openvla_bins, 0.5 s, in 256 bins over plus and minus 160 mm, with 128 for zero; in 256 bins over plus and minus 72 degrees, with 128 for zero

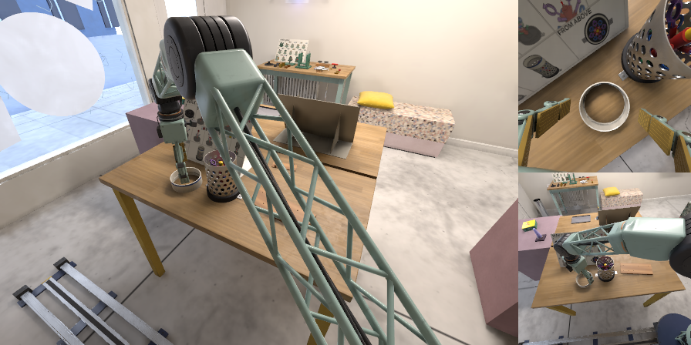R -322 -12 987, 0 81 59, 29 57 -77, 158. Base. Camera 651, 0 -80 -59

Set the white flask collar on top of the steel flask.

128 153 146 128 128 128 208 128 128 128
